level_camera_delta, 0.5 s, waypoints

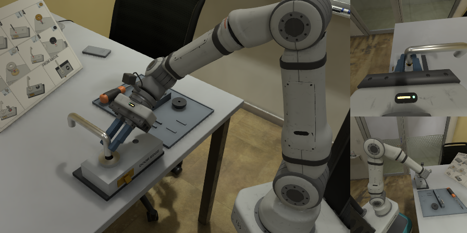R -129 580 608, -54 50 -68, -79 0 62, 18. Base. Camera 691, 3 62 78, 100 -5 0

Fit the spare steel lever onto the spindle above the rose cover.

R500512500500500500482 B500500500
